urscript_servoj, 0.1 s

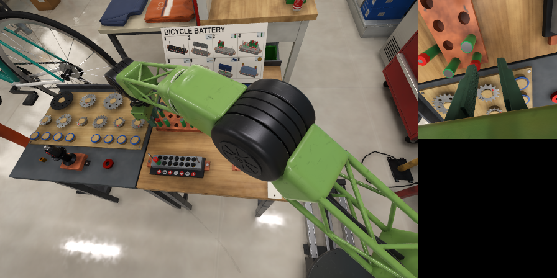R joints -7 60 51 0 69 -33, 1116 134 86, 0 0 -100, -64 77 0, 30. Torso joints 560. Camera 595 225 727, 41 -25 -88, -69 -71 -12
servoj([-0.1259, 1.0415, 0.8941, -0.0002, 1.2087, -0.5682])
rq_move(181)
set_torso([0.560])

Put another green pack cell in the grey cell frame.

servoj([-0.1139, 1.0705, 0.8359, -0.0026, 1.2318, -0.5791])
